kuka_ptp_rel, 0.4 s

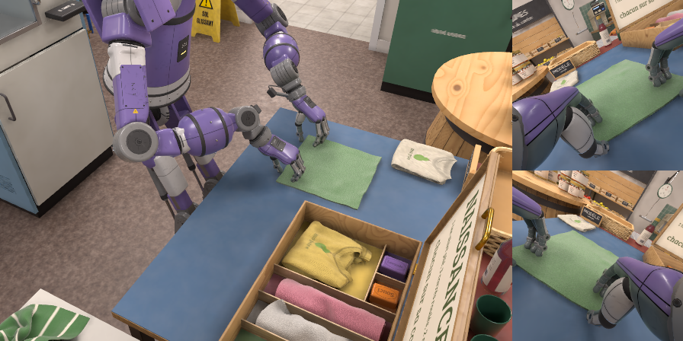R joints 39 39 -59 113 4 -60 67, 425 -74 817, 8 16 -98, 99 9 9, 32, tips 15 23 124, 21 71 125, 4 71 125, -12 71 122. L joints 40 42 -61 113 5 -58 69, 425 87 817, 8 -17 -98, -99 8 -9, 34, tips 15 -22 124, 21 -70 125, 4 -72 125, -13 -70 122. Torso joints 491. Base. Camera 787 -1004 1699, -33 67 -66, 89 45 0

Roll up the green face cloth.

R: PTP_REL {A1 -0.03, A2 0.03, A3 0.01, A4 0.12, A5 -0.06, A6 -0.07, A7 0.03}
R: GRIP(4.4)
R: SET_thumb({thumb_x 0.6, thumb_y 10.0, thumb_z -2.7})
R: SET_index({index_x -0.8, index_y -8.2, index_z -2.1})
R: SET_middle({middle_x 0.0, middle_y -6.3, middle_z -2.0})
R: SET_ring({ring_x 0.1, ring_y -4.6, ring_z 0.0})
L: PTP_REL {A1 -0.03, A2 0.04, A3 0.02, A4 0.12, A5 -0.06, A6 -0.05, A7 0.03}
L: GRIP(17.4)
L: SET_thumb({thumb_x 0.8, thumb_y -5.4, thumb_z -0.7})
L: SET_index({index_x 0.0, index_y 4.0, index_z -0.8})
L: SET_middle({middle_x 0.0, middle_y 3.1, middle_z -1.0})
L: SET_ring({ring_x 0.1, ring_y 1.7, ring_z 0.0})
